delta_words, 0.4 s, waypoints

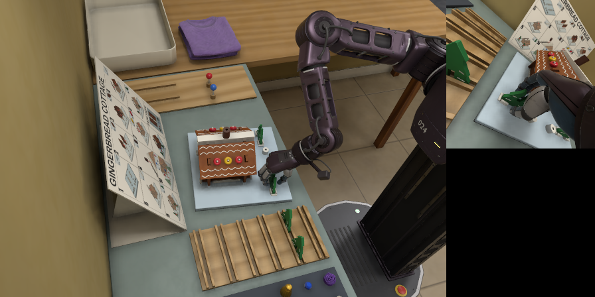R 182 860 564, -7 100 -1, -100 -7 -2, 25, tips 12 20 105, 20 58 105, 6 58 105, -8 34 52, -18 33 47. Base. Camera 1750, 4 79 62, 100 -5 0

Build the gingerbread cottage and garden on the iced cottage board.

R up 21 near 2 tipaway 0 close 1t500501500i500499500m500500500r500500502l501500501 B500500500
